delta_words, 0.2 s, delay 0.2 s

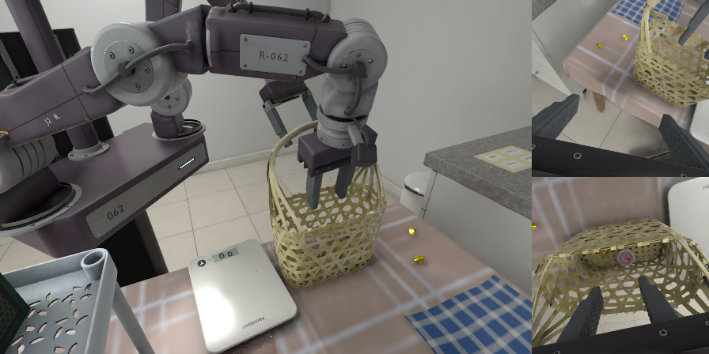R 97 294 415, -2 96 27, -93 9 -36, 50. L 81 255 636, 39 82 -42, -77 4 -63, 110. Camera 474, -3 51 86, 100 7 0

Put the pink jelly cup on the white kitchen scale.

R left 6 down 71 away 9 tipnear 2 cw 1 tipleft 2 L right 0 tipaway 0 open 1
